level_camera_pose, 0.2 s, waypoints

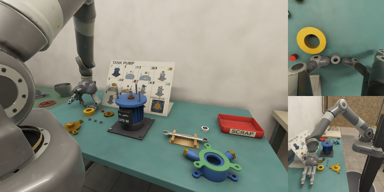R -346 364 769, -13 99 6, -92 -14 38, 33, tips 0 -29 158, 30 121 160, 0 27 160, -30 123 158. Camera 371, -1 36 93, 100 2 0
R414591442487599506408486538033t500500500i500500500m500500500r500500500

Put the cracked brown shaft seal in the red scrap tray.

Ri500504497m500501500r500501499
